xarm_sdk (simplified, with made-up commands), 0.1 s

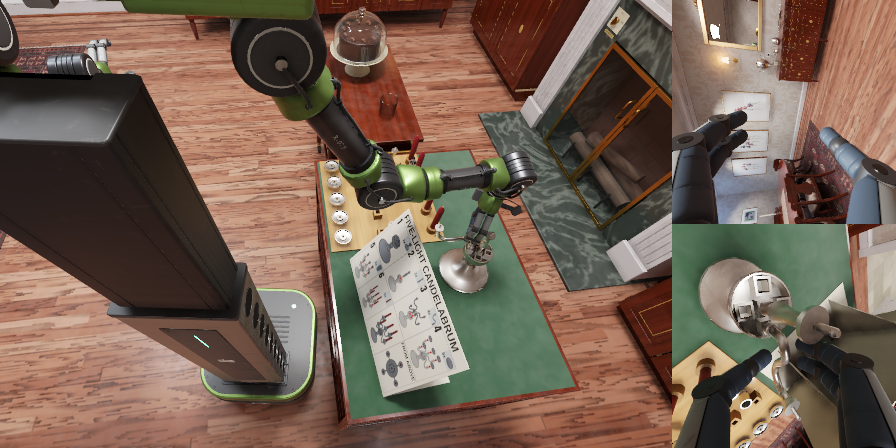R 136 -700 978, -45 23 -87, -83 26 50, 26, tips 0 -22 145, 12 21 147, -12 21 146. L 501 325 1233, 95 24 -18, -17 -4 -98, 80, tips 0 49 146, 12 -48 147, -12 -48 147. Base. Camera -368 -304 1817, 53 -1 -85, 2 -100 2
right.set_servo_cartesian([136.1, -699.8, 978.4, 150.2, 4.3, -109.6])
right.set_gripper_position(176)
right.move_thumb(0.0, -22.1, 145.4)
right.move_index(11.5, 20.9, 146.6)
right.move_middle(-11.5, 21.2, 146.4)
left.set_servo_cartesian([501.2, 325.0, 1232.8, -100.3, 0.3, -75.8])
left.set_gripper_position(538)
left.move_thumb(0.0, 49.0, 146.0)
left.move_index(11.5, -47.9, 146.9)
left.move_middle(-11.5, -47.9, 146.9)
base.move(0.0, 0.0, 0.0)

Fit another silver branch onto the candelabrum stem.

right.set_servo_cartesian([154.5, -699.3, 1006.1, 150.3, 3.0, -104.3])
right.set_gripper_position(180)
right.move_thumb(0.0, -21.8, 145.5)
right.move_index(11.5, 21.8, 146.6)
right.move_middle(-11.5, 21.3, 146.3)
left.set_servo_cartesian([501.3, 325.1, 1232.7, -100.3, 0.2, -75.8])
left.set_gripper_position(539)
left.move_thumb(0.0, 49.2, 146.0)
left.move_index(11.5, -47.9, 146.5)
left.move_middle(-11.5, -47.9, 146.5)
